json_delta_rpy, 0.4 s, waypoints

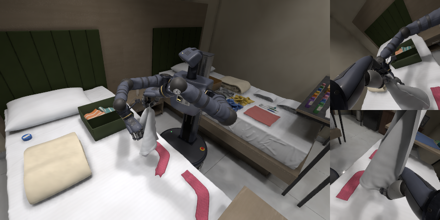R 568 -18 778, -25 6 -97, 22 98 0, 1, tips 15 35 125, 21 52 126, 4 51 125, -12 55 122, -28 56 109. L 539 23 1003, 4 -28 -96, -12 95 -28, 0, tips 17 -39 125, 22 -53 126, 4 -49 125, -13 -47 121, -28 -49 109. Base. Camera 1055 478 1437, -68 -47 -56, -60 79 7

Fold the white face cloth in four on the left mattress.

{"right": {"position": {"x": -0.2, "y": 0.9, "z": 0.1}, "rotation": {"roll": 0.1, "pitch": -0.8, "yaw": 0.0}, "grip": 0.00, "thumb": {"thumb_x": 2.6, "thumb_y": 25.9, "thumb_z": -9.2}, "index": {"index_x": -1.7, "index_y": -14.6, "index_z": -5.1}, "middle": {"middle_x": 0.8, "middle_y": -9.6, "middle_z": -2.6}, "ring": {"ring_x": 0.0, "ring_y": -8.5, "ring_z": 0.0}, "little": {"little_x": 0.0, "little_y": -6.0, "little_z": 0.0}}, "left": {"position": {"x": -0.3, "y": 0.2, "z": -0.5}, "rotation": {"roll": -0.2, "pitch": 0.0, "yaw": 0.5}, "thumb": {"thumb_x": 4.1, "thumb_y": -41.5, "thumb_z": -24.3}, "index": {"index_x": -3.8, "index_y": 28.7, "index_z": -14.2}, "middle": {"middle_x": 0.7, "middle_y": 11.1, "middle_z": -6.6}, "ring": {"ring_x": 0.3, "ring_y": -0.2, "ring_z": 0.3}, "little": {"little_x": 0.0, "little_y": -0.7, "little_z": -0.3}}, "base": {"forward": 1.1, "left": 0.0, "turn_left": 0.0}}
